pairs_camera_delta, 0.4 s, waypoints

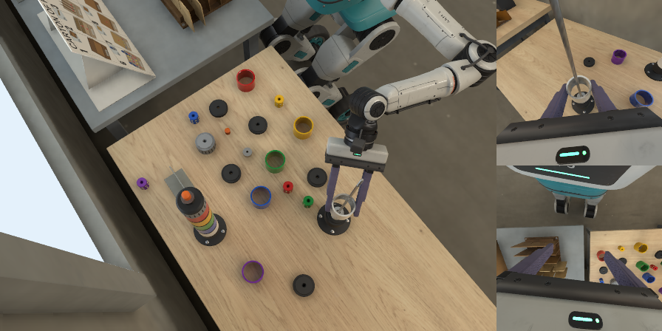R 17 -523 1062, 4 33 94, 41 85 -31, 128. L 224 100 999, -11 89 44, -98 -17 10, 55. Base. Camera 1132, -4 -32 -94

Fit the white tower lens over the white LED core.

R: position x=+0 y=+0 z=+0 | L: position x=+2 y=+21 z=+60 rotation rx=+0.0 ry=-0.1 rz=+0.2 grip=-3 | base forward=+0 left=+0 turn_left=+0.0
